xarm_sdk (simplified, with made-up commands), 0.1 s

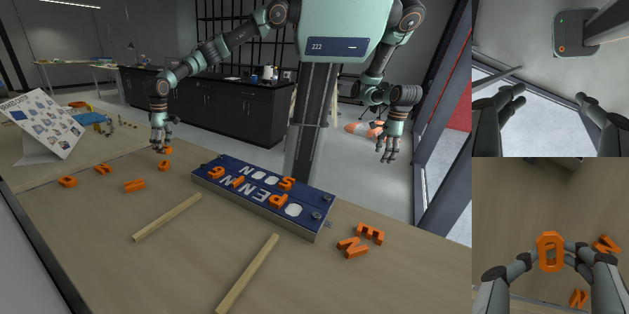R 361 -655 106, 3 -1 -100, 100 -8 3, 35, tips 0 -26 145, 12 26 146, -12 26 146. L 263 229 106, 0 0 -100, -99 10 0, 77, tips 0 48 145, 12 -46 147, -12 -46 146. Base. Camera 1105 -261 479, -88 -11 -46, -14 99 3
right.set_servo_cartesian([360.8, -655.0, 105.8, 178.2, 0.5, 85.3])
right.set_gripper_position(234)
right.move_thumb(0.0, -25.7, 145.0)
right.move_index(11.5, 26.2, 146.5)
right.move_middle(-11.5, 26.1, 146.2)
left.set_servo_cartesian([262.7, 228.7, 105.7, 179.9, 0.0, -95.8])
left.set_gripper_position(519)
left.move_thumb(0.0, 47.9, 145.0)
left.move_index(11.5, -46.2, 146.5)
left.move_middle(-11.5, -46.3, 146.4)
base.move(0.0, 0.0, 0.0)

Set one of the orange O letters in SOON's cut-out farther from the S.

right.set_servo_cartesian([364.5, -618.1, 105.7, 178.3, 0.4, 91.6])
right.set_gripper_position(133)
right.move_thumb(0.0, -6.2, 138.2)
right.move_index(11.5, 10.4, 142.3)
right.move_middle(-11.5, 11.2, 142.2)
left.set_servo_cartesian([262.3, 228.6, 105.9, 179.9, 0.0, -95.8])
left.set_gripper_position(523)
left.move_thumb(0.0, 48.5, 145.0)
left.move_index(11.5, -47.3, 146.4)
left.move_middle(-11.5, -46.6, 146.4)
base.move(0.1, 0.0, 0.0)
